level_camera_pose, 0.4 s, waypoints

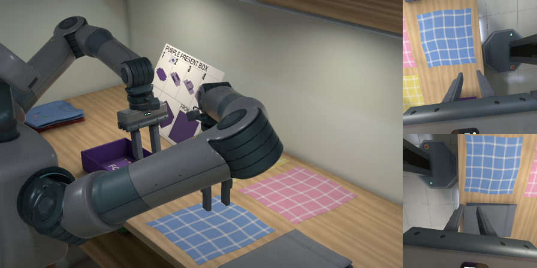R 11 773 1334, -2 100 -1, 86 3 50, 40. L -166 791 1571, 5 100 -7, -79 0 -62, 40. Base. Camera 1754, -1 41 91, 100 3 0
R503693584498600499586503550040 L459698643505600493421500438040 B500500500

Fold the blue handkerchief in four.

R502693584498600499586502550040 L458698643506600493421500438040 B500483496
